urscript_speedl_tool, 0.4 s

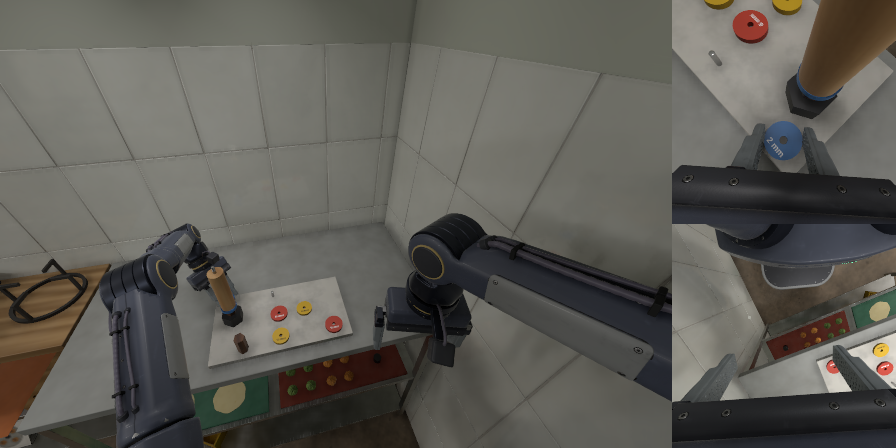R 132 438 227, 0 100 0, -100 0 8, 110. L -342 692 507, 44 85 -30, -56 0 -83, 43. Base. Camera 1559, 0 62 79, 100 0 0

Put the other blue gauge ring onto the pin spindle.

speedl(in_tool([0.000, 0.000, 0.000, 0.00, 0.00, 0.00]), a=5) # right
rq_move(0) # right
speedl(in_tool([0.045, 0.040, -0.191, 0.19, 0.00, -0.31]), a=5) # left
rq_move(179) # left
set_base([0.000, 0.000, 0.000])
